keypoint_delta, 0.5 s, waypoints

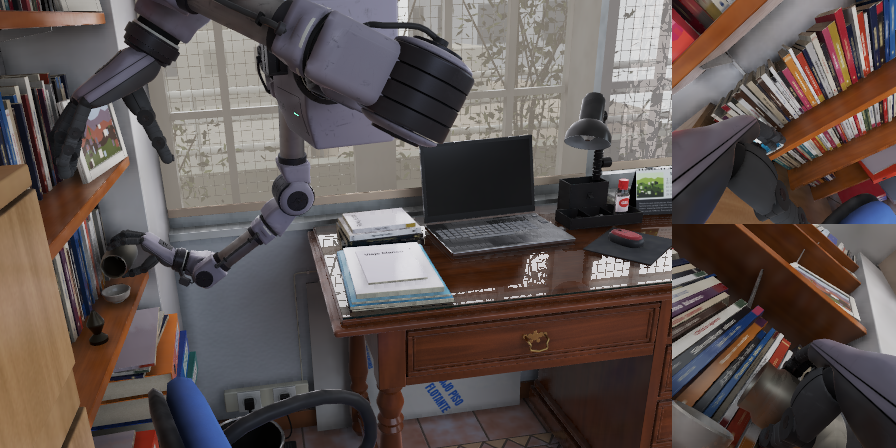R -588 574 1409, -96 26 -13, -26 -97 -2, 66, tips 15 5 125, 24 85 126, 5 86 125, -14 86 122, -36 83 109. L -282 162 729, 0 100 0, 96 0 29, 96, tips 15 12 123, 26 -105 124, 5 -106 125, -16 -106 122, -40 -102 103. Base. Camera 1490, -2 34 94, 100 5 0

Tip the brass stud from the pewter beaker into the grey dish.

R504502478490480537504513500t500532496i499485499m500490498r501494500l499500500 L500500500 B500500500
